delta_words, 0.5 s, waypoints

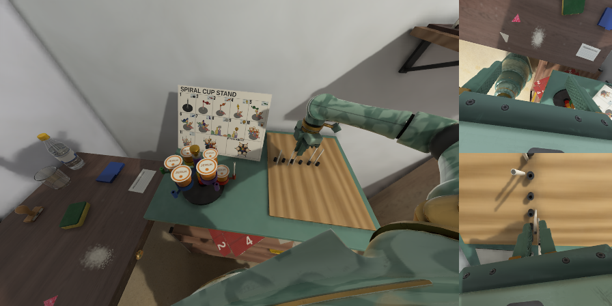R 292 475 435, 0 100 0, 11 0 -99, 14. L -472 231 72, 0 100 0, 11 0 99, 110. Base. Camera 577, 0 75 67, 100 0 0

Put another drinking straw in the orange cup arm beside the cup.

R right 0 tipaway 0 close 4 L tipaway 0 B500500500
